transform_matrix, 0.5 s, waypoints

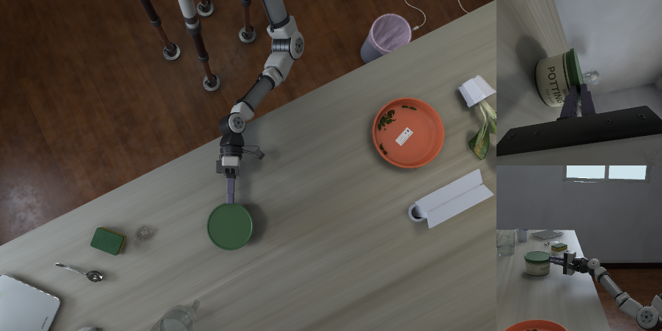R 612 -588 791, 57 -82 2, -1 2 100, 8. Camera 647 -547 1750, -5 7 -100, 81 58 0
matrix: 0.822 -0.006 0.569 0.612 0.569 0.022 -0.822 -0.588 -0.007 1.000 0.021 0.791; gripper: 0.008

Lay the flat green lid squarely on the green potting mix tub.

matrix: 0.775 0.058 0.630 0.609 0.632 -0.064 -0.772 -0.593 -0.004 0.996 -0.086 0.805; gripper: 0.000
